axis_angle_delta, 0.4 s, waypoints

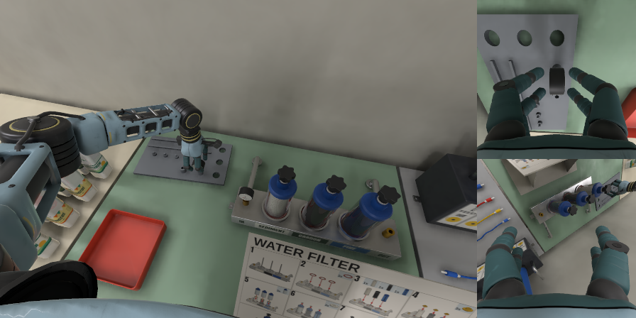R 375 -436 1254, 12 47 -88, 34 81 48, 112, tips 19 -66 131, 19 66 131, -19 66 131, -19 -66 131. L 529 265 877, 0 0 -100, -100 -9 0, 35, tips 19 26 131, 19 -26 131, -19 -26 131, -19 26 131. Base. Head 14 53. Camera 125 17 1501, 58 15 -80, 25 -97 0

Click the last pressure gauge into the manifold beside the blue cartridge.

right position: 0.1 0.0 -0.1; thumb: 0.0 0.0 0.0; index: 0.0 0.0 0.0; middle: 0.0 0.0 0.0; ring: 0.0 0.0 0.0
left position: 0.0 0.0 -0.6; rotation: 0.56 0.44 0.70 0.5; gripper: 3.4; thumb: 0.0 -0.2 0.0; index: 0.0 0.2 0.0; middle: 0.0 0.3 0.0; ring: 0.0 -0.2 0.0
base: 0.0 0.0 0.0
head: 0.1 0.0
